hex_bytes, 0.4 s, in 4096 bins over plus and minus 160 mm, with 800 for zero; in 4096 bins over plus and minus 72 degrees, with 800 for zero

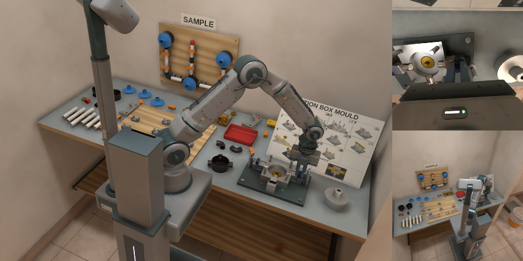R 468 947 1039, 0 100 -1, 91 -1 -42, 11. Base. Camera 1868, 2 58 81, 100 -4 0

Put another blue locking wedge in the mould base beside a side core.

7F88097DD7FA803801CEB800800800
